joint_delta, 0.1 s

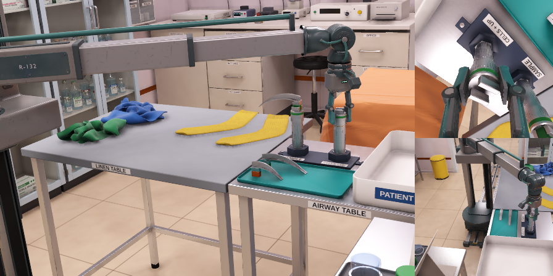R joints -35 90 279 279 0 -90 -102, 885 583 135, 0 0 -100, -68 -74 0, 36. Torso joints 689. Base. Camera 1406 -881 608, -53 79 -32, 84 53 -7

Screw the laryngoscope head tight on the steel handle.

R500500500500500500845490 B500500500
